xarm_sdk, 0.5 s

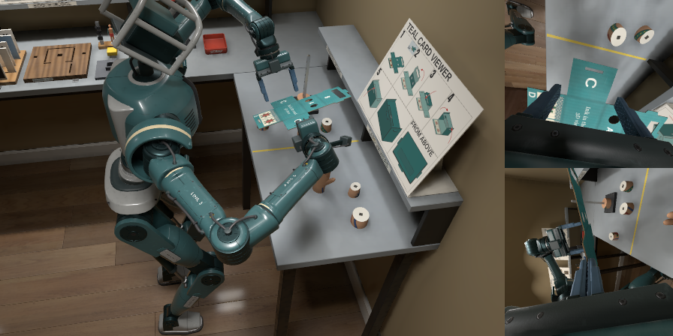R 438 -144 284, 0 95 -32, 25 -31 -92, 1. L 430 85 233, 25 -39 -88, 97 9 23, 89. Base. Camera 135 -1083 1124, 12 68 -72, 99 -16 1
right.set_servo_cartesian([437.7, -143.7, 284.5, -109.5, -13.5, 4.9])
right.set_gripper_position(6)
left.set_servo_cartesian([430.1, 85.4, 233.5, 165.4, 23.9, 89.6])
left.set_gripper_position(691)
base.move(0.0, 0.0, 0.0)

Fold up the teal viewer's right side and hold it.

right.set_servo_cartesian([437.5, -144.4, 279.2, -107.6, -20.8, 5.7])
right.set_gripper_position(0)
left.set_servo_cartesian([429.3, 120.4, 283.2, 170.7, 39.2, 96.3])
left.set_gripper_position(462)
base.move(-0.1, -0.2, 0.0)
